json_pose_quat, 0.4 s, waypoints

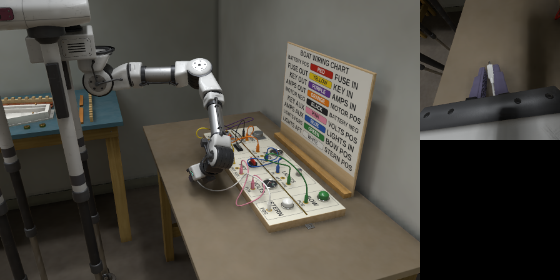R 514 -252 15, -21 70 -68, 96 29 0, 14. Base. Camera 234 -1336 700, 27 86 -43, 95 -30 -1
{"arm": {"position": [0.514, -0.252, 0.015], "rotation": [0.322, -0.546, -0.736, -0.239], "gripper": 0.014}, "base": [0.000, 0.000, 0.000]}

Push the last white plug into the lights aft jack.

{"arm": {"position": [0.515, -0.254, 0.022], "rotation": [0.321, -0.546, -0.736, -0.238], "gripper": 0.000}}
